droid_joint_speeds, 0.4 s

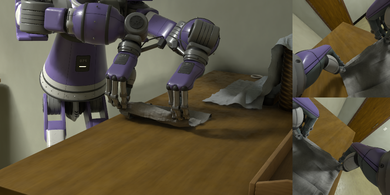R joints 124 6 -95 77 -118 100 -70, 595 11 970, -1 1 -100, 76 -65 -1, 0, tips 16 39 125, 22 52 126, 4 49 126, -13 47 122. L joints 108 18 -52 42 75 -72 -33, 714 124 970, 1 2 -100, -66 75 1, 0, tips 15 -38 126, 21 -51 126, 4 -48 126, -12 -47 122. Torso joints 394. Camera 1827 -322 1327, -92 30 -25, 30 95 4

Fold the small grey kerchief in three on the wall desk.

[0.07, -0.12, 0.06, 0.08, 0.08, 0.16, 0.11, 1.00, 0.000, 0.000, 0.000, 0.000, 0.000, 0.000, 0.000, 0.000, 0.000, 0.000, 0.000, 0.000, -0.08, 0.31, 0.06, 0.51, 0.03, -0.16, 0.18, 1.00, 0.000, 0.000, 0.000, 0.000, 0.000, 0.000, 0.000, 0.000, 0.000, 0.000, 0.000, 0.000, 0.000]
